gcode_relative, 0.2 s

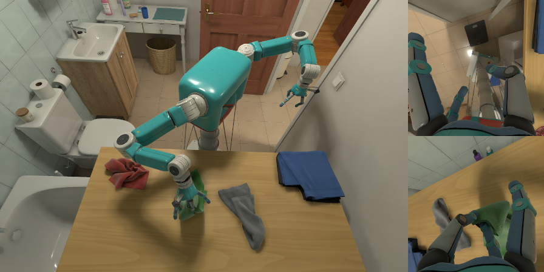R 266 -611 1023, 50 -32 -80, -69 41 -59, 0, tips 0 -3 125, 75 0 122, 0 11 125, -75 0 122. L 416 210 1060, 0 0 -100, 87 -49 0, 50, tips 0 32 123, 96 0 108, 0 -32 123, -96 0 108. Base. Camera 393 -787 1881, -28 50 -82, 84 54 4

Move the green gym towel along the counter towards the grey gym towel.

T1 G91 G1 X9.3 Y-13.6 Z-20.3 A-0.5 B-0.7 C-1.3 S0.0
